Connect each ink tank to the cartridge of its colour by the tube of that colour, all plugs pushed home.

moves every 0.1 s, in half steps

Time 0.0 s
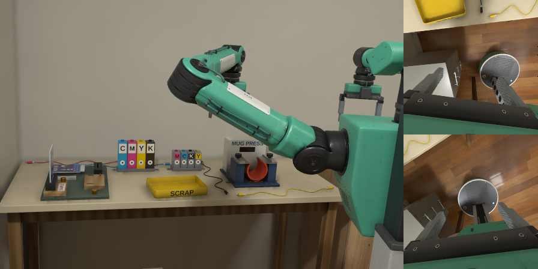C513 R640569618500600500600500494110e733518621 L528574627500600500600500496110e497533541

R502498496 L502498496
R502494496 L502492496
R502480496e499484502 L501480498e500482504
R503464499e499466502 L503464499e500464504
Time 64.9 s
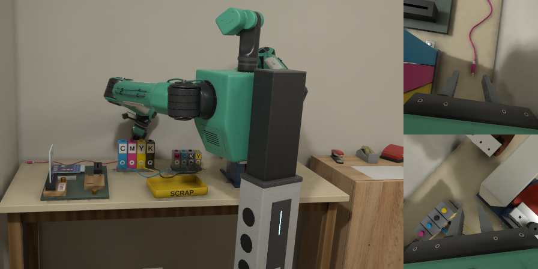C513 R523619746517591539592499461028e579527775 L418647765459591490478501598048e423564685

L500516496
R501500498500500500500 L501504498
hold
hold
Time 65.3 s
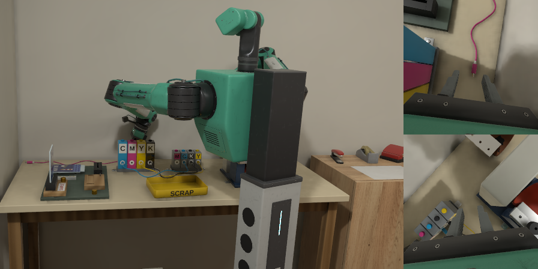C513 R523620747517591539592500460028e579527775 L418650765459590490476500597048e423565686

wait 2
R500498496
L500496496
hold
L499498497
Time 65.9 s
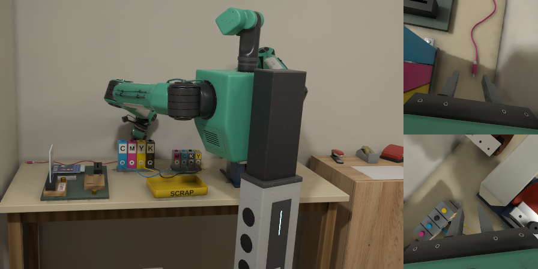C513 R523620746517591539592500460028e579527775 L418650765459590490476500597048e423565685

hold
hold
L493510496500500500497
L487524495500500500493
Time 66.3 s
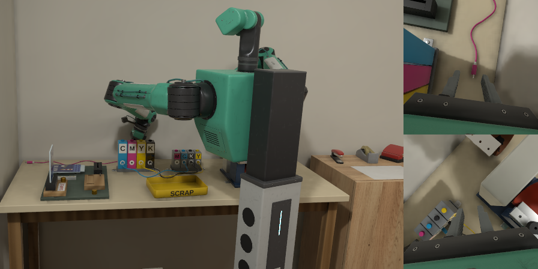C513 R523620746517591539592500460028e579527775 L417651765459590490476500597040e423566685

L483538494
L483542494
L487538495
L495526497
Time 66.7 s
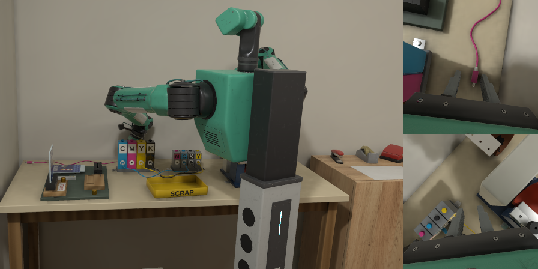C513 R523620746517591539592500460028e579527775 L413660764459591490476500597041e423571685

L499512497
hold
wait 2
L504500497
L507498499499500497460
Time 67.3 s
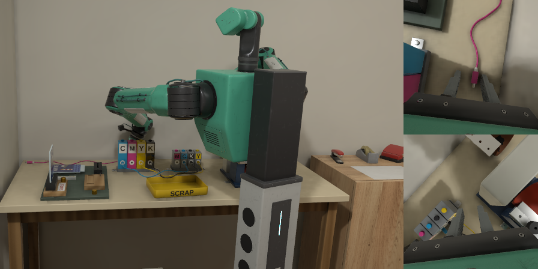C513 R523620746517591539592500460028e579527775 L413660764458590490476500597041e424572685

hold
hold
hold
hold
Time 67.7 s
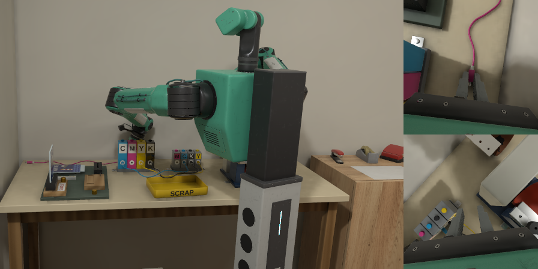C513 R523620746517591539592500460028e579527775 L414660764459591490476500597011e424572685

hold
L513492500
L531486505
L555478511
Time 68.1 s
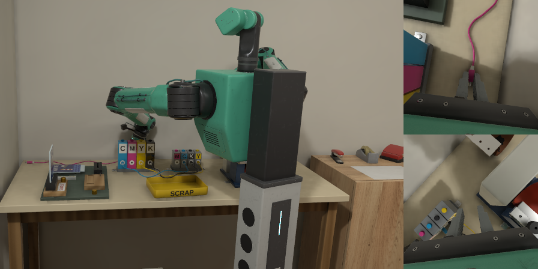C513 R523620746517591539592500460028e579527775 L418659765460591490476500597011e424572686

L571474514
L584474516
L589480519
L591488520
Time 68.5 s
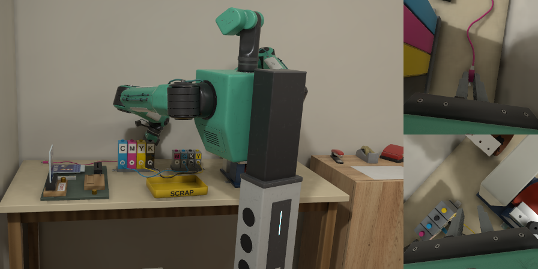C513 R523620746517591539592500460028e579527775 L436654769459591490476500597011e430571691

L592494518e552504538
L592498518e557506538
L592502518e560512536
L589506519e566518534
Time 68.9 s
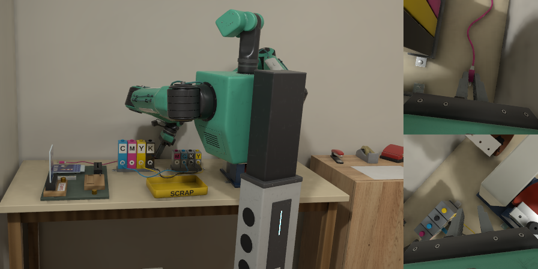C513 R523619746517591539592500460028e579527775 L455655774459591490476500597011e441572698

L587516516e568522533
L576518514
L562518512
L543512509
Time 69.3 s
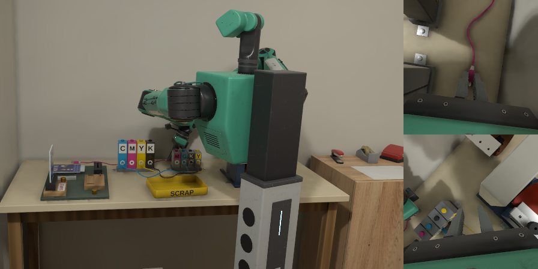C513 R523620746517591539592500460028e579528775 L470659778459591490476500597011e454576704

L529510504
L516504499
hold
hold
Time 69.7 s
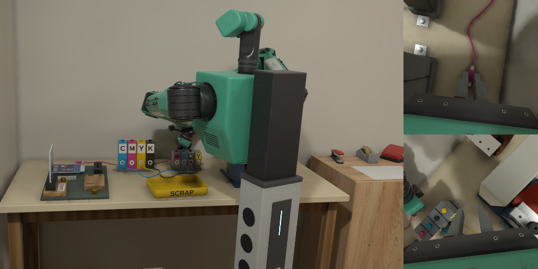C513 R523620746517591539592500460028e579528775 L473660778459591490476500597011e457578705

hold
R499498497
L499498497500500500511
hold
L499498497
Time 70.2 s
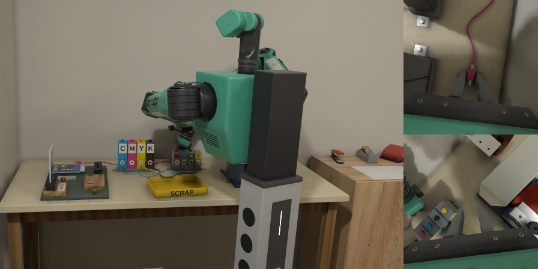C513 R523620746517591539592500460028e579528775 L473660778459591490476500597022e457578705

hold
L499494497
L499480497
R496500498500502500500 L493464496
R484506505500508500500 L471450492
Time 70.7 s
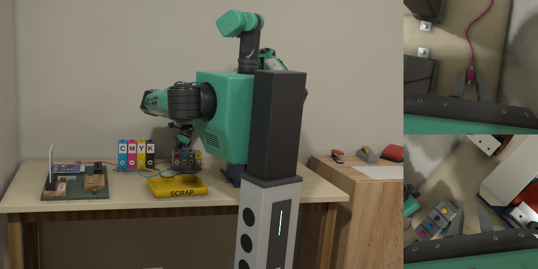C513 R523620747517591538591500459028e579528775 L472655778459591490476500597022e456576705

R471512512500516500500 L445442485e449460485
R459518519500522500500 L419442478500500500500e435458478
R453520525500526500500 L407448475e431460469
R450520526500528500500 L403456475
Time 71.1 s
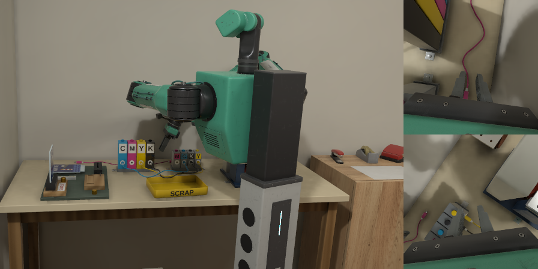C513 R514624752524591535583500445028e573531775 L455644774459591490476500597022e442567700

R450516526502528501500 L400458475500502500503
R449516525502526501500 L399468473
R448512527500524500500 L397472474e444482460
R447508529500524500500 L395480473e451486464
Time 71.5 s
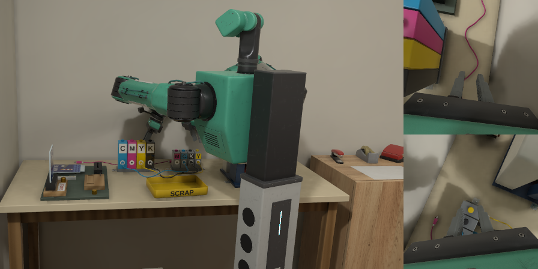C513 R503628758530591530571499430028e565536774 L434638769459591490477500597025e428562691

R447504529502522501500 L395482473499500502503e455486461
R447502529502520501500 L397488474e460492464
R447502529500520500500 L397492474
R446500531500520500500 L395494473
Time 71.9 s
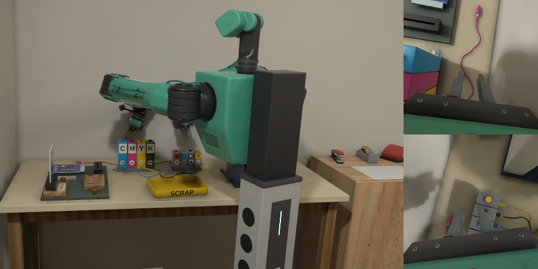C513 R492628764535590525559499419028e556540772 L411636763459591490478501597028e419559682

R447500529499520502500 L395496473502500501504
R445500528501520503500 L397498474e474504473
R447500529502520501500 L397500474e480504478
R447508529502520501500 L396504475
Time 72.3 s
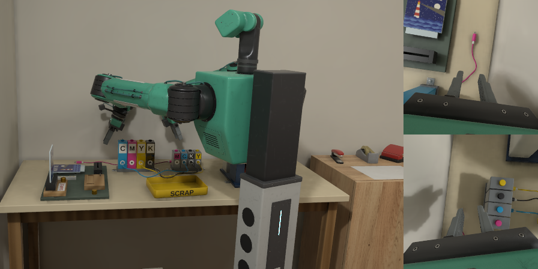C513 R481629770538590520548500412028e547544768 L392636759459591490477500597032e412559674

R449520530500522500500 L398512474500500500504
R451540529500524500500 L405524475
R457558523502524501500 L415536476
R472568515502520501500 L441540483
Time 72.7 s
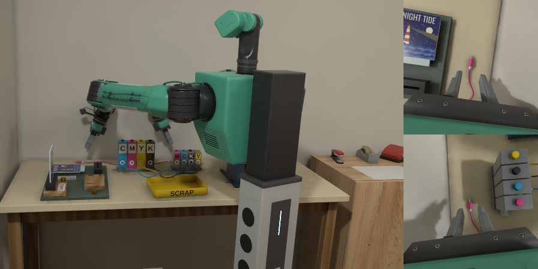C513 R470638776541590513530500405028e536555763 L369642753459591490477500597036e409564670

R487566507502516501500 L471538492e513526514
R496552503501512503500 L492530498
R503534499 L503520499
R504518497500502500500
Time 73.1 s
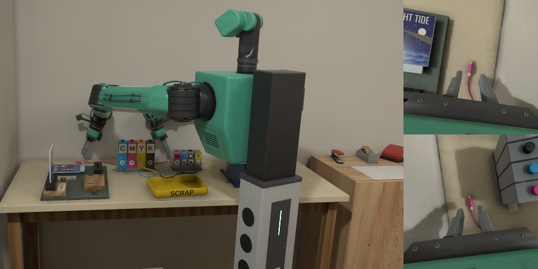C513 R469649777541591510524500403028e532563760 L367649753459591490478500597036e410568672

L503500499
hold
hold
hold
hold
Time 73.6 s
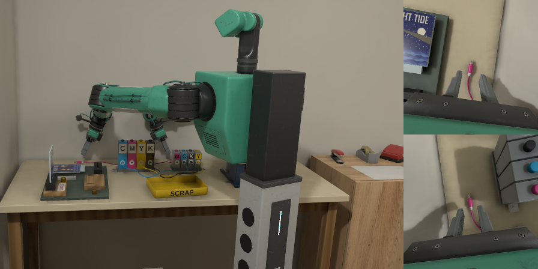C513 R469649777542590510523500403028e532564759 L367649753459591490478500597036e411569672

R504498500 L505496498
R506498501 L507496499
hold
hold
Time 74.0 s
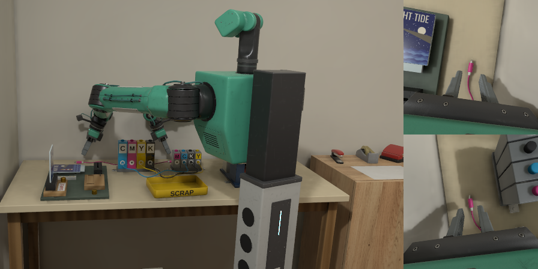C513 R469649777542590510523500403028e532564760 L367649753459591490478500597036e411569672

hold
R508512502 L494508495500502500497
R512526502501502503495 L487522491
R516542504 L483538489500502500495
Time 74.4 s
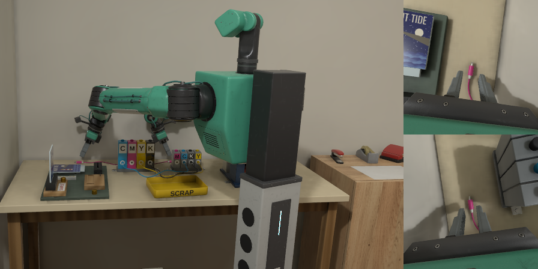C513 R470653777541591510523500403023e533565760 L365652752459591491478500598029e411570671

R516548504 L487544491500502500494
R514542503 L490538493
R511528501 L496528495
R505512498 L501512498
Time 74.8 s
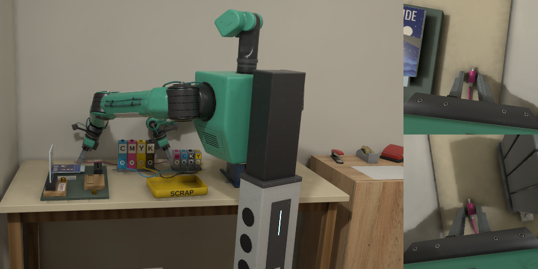C513 R472661778541591510522500403023e534570760 L363660751459591491479501598027e412576672

R504504497499500502497
R503498499
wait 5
R501498498 L502498496
hold
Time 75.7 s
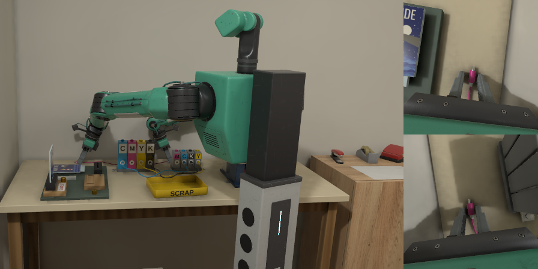C513 R472661778540591509522500403020e534571760 L363660751459591491479500598027e412576672

hold
hold
R505500498
R507502499500500500480 L501498498499500502473
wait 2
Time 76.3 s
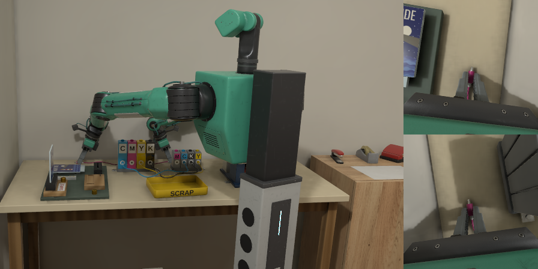C513 R473661778540591509523500403011e534571760 L363660751459591491479500598011e413576673

hold
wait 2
R504482500 L504480497
R504460500500498500500 L505460496
R505430496500492500500 L509428496502506501500e479456480
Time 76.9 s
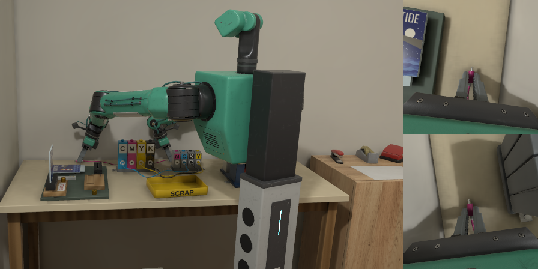C513 R473658778541591510523500403010e535568762 L363657751458590491479501598010e411574671

R506410489500488500500 L514410494502512501500e473442477
R506394488500486500500 L515394492500516500500e474434471
R506390489500484500500e512426506 L518390491501516498500
R506390489500482500500 L520390492500516500500
